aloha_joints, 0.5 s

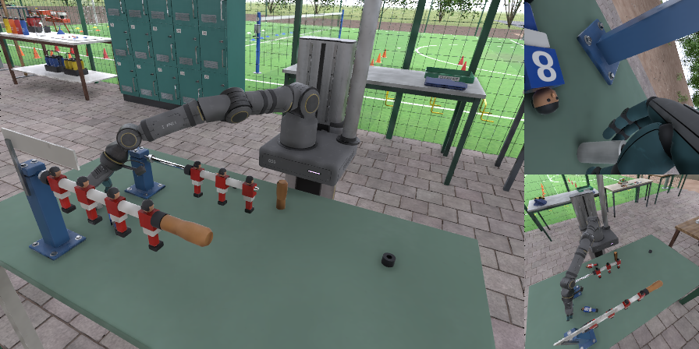R joints 24 81 -37 33 -135 -32 139, 612 -401 32, -9 -33 -94, 97 -25 0, 34, tips 12 16 104, 18 62 106, 3 62 105. Torso joints 540. Base. Camera 1080 378 560, -78 -40 -48, -47 88 3
[0.426, 1.406, -0.641, 0.572, -2.364, -0.562, 2.431, 0.42, 0.012, 0.016, 0.104, 0.018, 0.062, 0.106, 0.003, 0.062, 0.105, 0.540, 0.000, 0.000, 0.000]

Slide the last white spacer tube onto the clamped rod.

[0.427, 1.406, -0.641, 0.572, -2.364, -0.562, 2.431, 0.22, 0.013, 0.023, 0.104, 0.018, 0.051, 0.106, 0.003, 0.053, 0.105, 0.540, 0.000, 0.000, 0.000]
